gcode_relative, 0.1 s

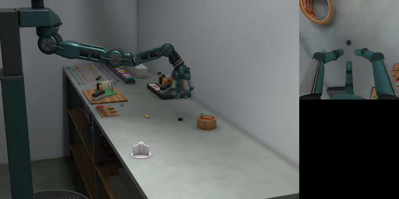R 687 -270 931, 0 0 -100, -82 58 0, 34, tips 0 -25 152, 22 13 152, -22 13 153. Base. Camera -117 -2298 1526, 29 92 -27, 95 -30 0

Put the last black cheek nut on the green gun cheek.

G91 G1 X-0.2 Y-0.7 Z-9.2 A0.0 B0.0 C0.0 S34.3
